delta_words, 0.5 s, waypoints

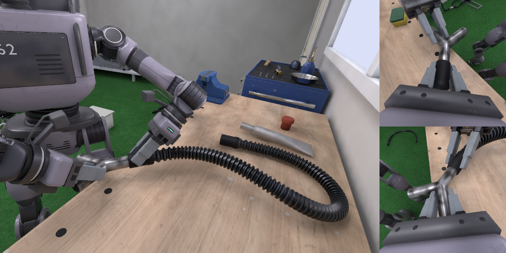R -195 331 347, 43 66 62, 87 -13 -47, 29. L -107 324 404, -62 68 -39, -32 24 92, 34. Camera 389, 4 49 87, 100 -8 0

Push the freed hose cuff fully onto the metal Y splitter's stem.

R right 22 up 7 away 16 tipaway 2 cw 3 tipright 4 close 29 L left 28 down 3 near 6 tipnear 1 cw 3 tipleft 3 close 34
